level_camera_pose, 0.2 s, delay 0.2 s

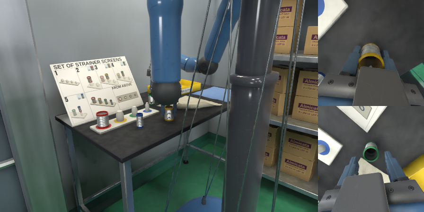R -48 328 1286, -17 99 -1, -8 -1 100, 61. L 41 390 1041, 2 98 18, 99 0 -10, 47. Base. Camera 1223, -1 32 95, 100 2 0
R488582572483599499492499600061 L510598510502598518599500490047 B500500500

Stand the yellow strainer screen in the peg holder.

L510593510502598518599500490041
